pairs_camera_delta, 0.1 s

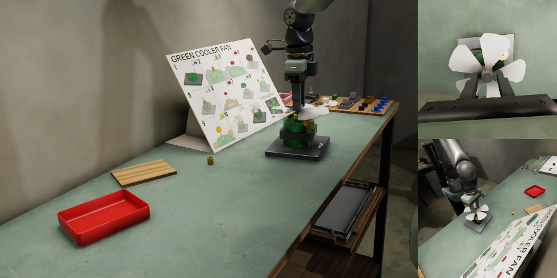R 237 -92 1072, 7 94 32, 42 -32 85, 36. Base. Camera 404, -7 -94 -33

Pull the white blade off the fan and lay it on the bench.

grip=-36 | base forward=+0 left=+0 turn_left=+0.0
